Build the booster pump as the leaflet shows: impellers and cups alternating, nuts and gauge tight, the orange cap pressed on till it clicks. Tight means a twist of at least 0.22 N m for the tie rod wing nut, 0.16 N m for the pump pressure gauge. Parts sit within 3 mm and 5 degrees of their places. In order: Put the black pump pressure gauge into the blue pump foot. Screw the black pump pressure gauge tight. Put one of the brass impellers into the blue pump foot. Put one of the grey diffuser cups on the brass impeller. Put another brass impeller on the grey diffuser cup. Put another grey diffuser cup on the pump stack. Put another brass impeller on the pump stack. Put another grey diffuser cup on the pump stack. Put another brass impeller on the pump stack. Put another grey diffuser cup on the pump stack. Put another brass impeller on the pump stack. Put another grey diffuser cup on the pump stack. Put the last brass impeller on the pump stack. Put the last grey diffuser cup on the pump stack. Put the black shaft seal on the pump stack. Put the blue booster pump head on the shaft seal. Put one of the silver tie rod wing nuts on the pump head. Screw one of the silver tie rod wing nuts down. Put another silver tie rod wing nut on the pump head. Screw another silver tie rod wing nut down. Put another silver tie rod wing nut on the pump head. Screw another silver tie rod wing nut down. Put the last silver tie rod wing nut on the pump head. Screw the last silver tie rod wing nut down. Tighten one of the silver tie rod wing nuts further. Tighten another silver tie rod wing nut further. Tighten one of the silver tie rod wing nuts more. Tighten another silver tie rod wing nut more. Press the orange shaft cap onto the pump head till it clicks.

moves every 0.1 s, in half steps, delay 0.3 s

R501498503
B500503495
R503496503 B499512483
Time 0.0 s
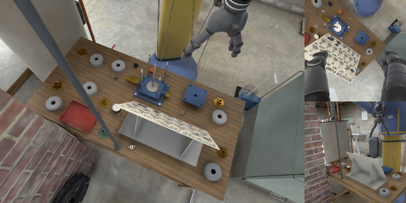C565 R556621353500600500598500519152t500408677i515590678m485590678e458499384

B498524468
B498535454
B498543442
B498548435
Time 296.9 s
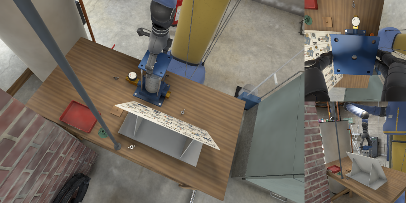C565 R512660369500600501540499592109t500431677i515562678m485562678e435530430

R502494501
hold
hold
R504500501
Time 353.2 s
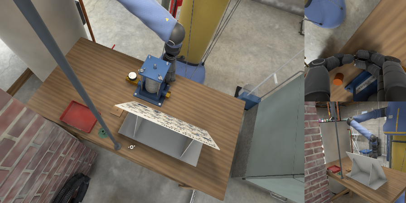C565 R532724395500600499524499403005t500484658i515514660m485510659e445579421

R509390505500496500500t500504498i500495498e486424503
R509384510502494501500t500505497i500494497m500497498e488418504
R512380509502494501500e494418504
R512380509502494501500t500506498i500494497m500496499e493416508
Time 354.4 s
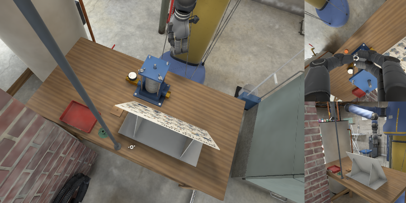C565 R533663392500600499534499406005t500484659i515513660m485510660e440535424

R484504458
R491502478497498501500
R497498490
hold
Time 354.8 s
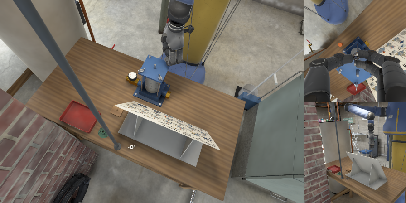C565 R526663377500600501536501407005t500484659i515514660m485510660e440534425

hold
hold
R504500501
R504504501498500499500
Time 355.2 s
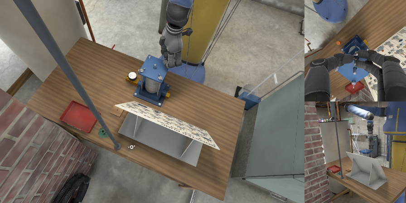C565 R525663375499600500537500407005t500484659i515514660m485510660e440534424

R506506502
R504506501e500504500
R504506501e500502500
R504506501
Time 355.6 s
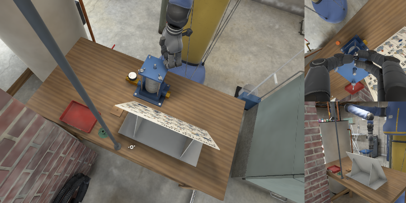C565 R525664375500600499537499407005t500484659i515514660m485510660e439535425

R504508501
R502508501
R502508501
R502508501
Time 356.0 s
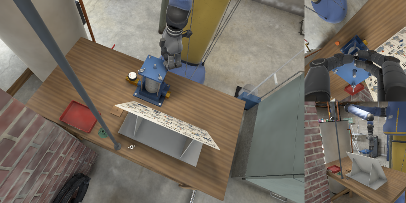C565 R525666375500600499537499407005t500484659i515514660m485510660e440535424

R504506501
R504498501i500494497
Rt500505497m500497498
hold
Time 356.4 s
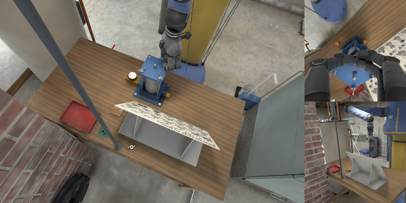C565 R525668375500600499537499407005t500484658i515513660m485510660e440537424

hold
Rm500497499
hold
Rt500504498i500495498
R504496501t500502499i500498499m500499499
Rt500499500i500501500m500500499
R504488500t500498500i500502500m500502500
R506480496t500497500i500503500m500503500
R507474494t500496500i500504500m500504500
R507474494t500491500i500509500m500512500
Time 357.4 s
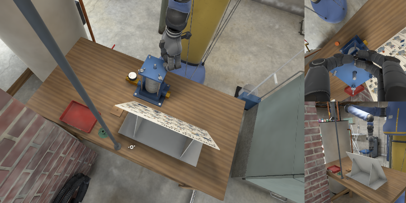C565 R525668375500600499537499407006t500483658i515514660m485511660e440537424

R505476493t500484500i500516500m500519500
R505476493t500483507i500522510m500525510
R507482494t500480516i500523517m500522516
R507492494t500484516
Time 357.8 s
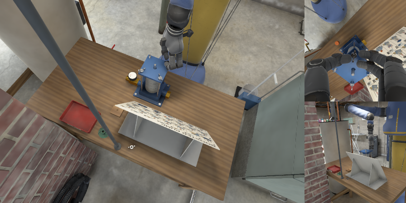C565 R526663373500600499537499407022t500475659i515521660m485519660e440534424

R507498494502500501500i500508508m500507507
R506498496i500503502m500505503
R506498496i500501501m500503502
R505498493
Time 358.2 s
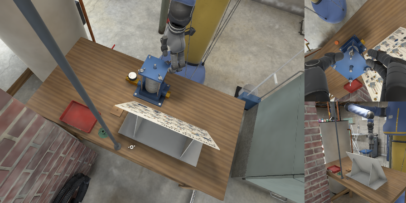C565 R527660372500600499537499407071t500452675i515547677m485545675e442533423

R505498493
R507500494
R507502494
R507502494
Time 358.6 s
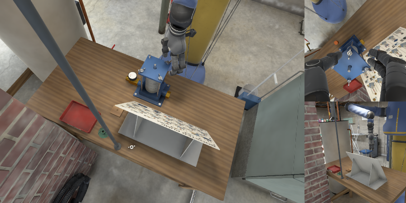C565 R527660370500600500537500407076t500450677i515549678m485549678e442533422

R507504494
R507504494
R507504494
R507502494
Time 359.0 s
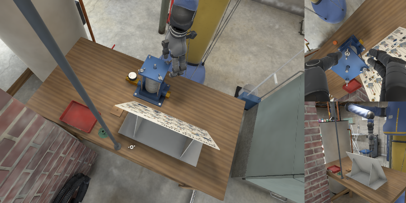C565 R528661369500600500537500407075t500450677i515549678m485548678e443534421

R514500497e507500494
R523498500e512498490
R531498497500500500500
R530500488
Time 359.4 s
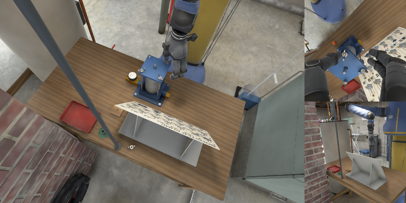C565 R529662367500600500537500407076t500450677i515549678m485548678e445535420

R523500479t500503500
R514498473
R504496472t500505500
R495496473t500505500
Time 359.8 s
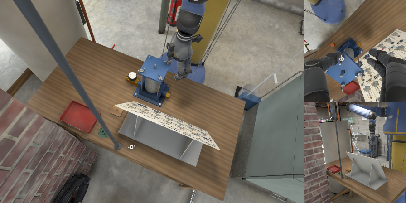C565 R534663366500600500537500407078t500447677i515549678m485548678e449534417

R486498475t500505500
R479498483500500500500
R473498492e488496510
R471498502
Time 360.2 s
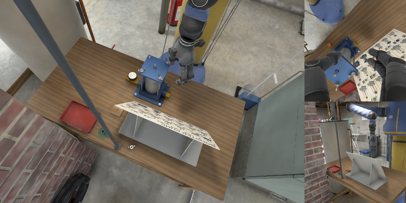C565 R535663360500600500537500407076t500449677i515549678m485548678e451535415

R475498514t500499500
R481498523t500497500
R488498525t500496500
R498498529t500495500
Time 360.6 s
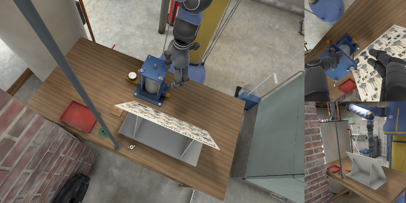C565 R529663358500600500537500407071t500454677i515549678m485548678e449534417

R508498531t500494500
R517498530t500493500
R526498523
R534498513t500496500e510502491
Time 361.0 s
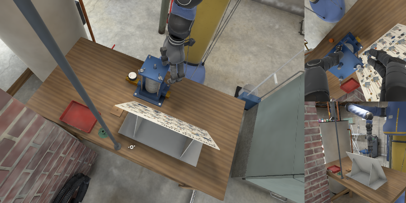C565 R526663362500600500537500407071t500454676i515549678m485548678e445534420

R537498503e519504484
R534498494e519502484
R530498483t500502500
R522498476t500504501
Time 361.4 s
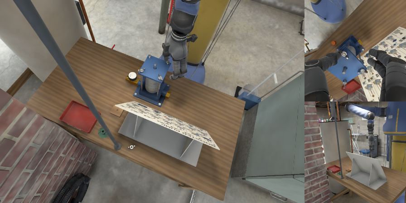C565 R530663367500600500537500407079t500447676i515549678m485548678e445534419

R512498473
R502498471t500506500
R491498473t500507500
R481498476t500507500
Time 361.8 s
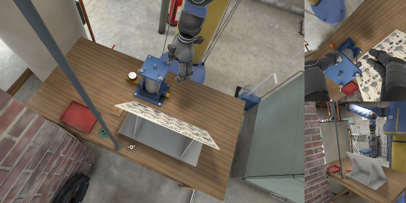C565 R535663364500600500537501407081t500444676i515549678m485548678e450534416

R475498486t500505500
R472498496
R474498507
R479498516t500498500e476496519
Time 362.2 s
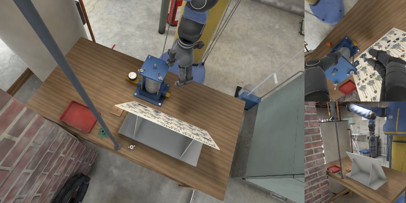C565 R534663358500600501537501407075t500450677i515549678m485548678e451535415

R485498522t500497500e478496518
R492498527t500496500e482500514
R501498530t500495500e485504511
R510498530t500494500e492506505
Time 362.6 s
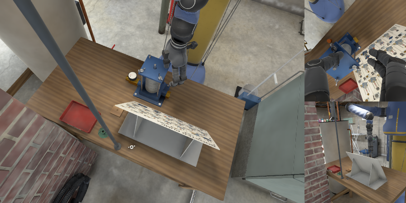C565 R527663359500600500537500407071t500455677i515549678m485548678e447535418

R522500527t500493500e501506498
R531500520t500493500e507506492
R535500509e513506488
R537498499
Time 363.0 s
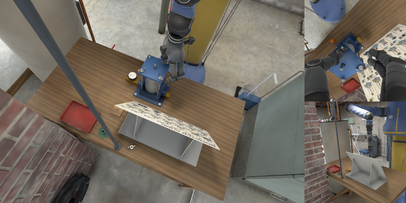C565 R526663365500600500537500407072t500453676i515549678m485548678e444534420

R534496489t500501500
R529496481t500503500
R518498475t500504500
R509498471t500506500
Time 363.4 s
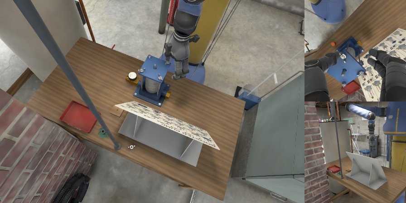C565 R532663367500600500537500407081t500445676i515549678m485548678e447534418

R498498471t500507500
R489498472t500507500
R480498480t500506500
R474498490t500504500
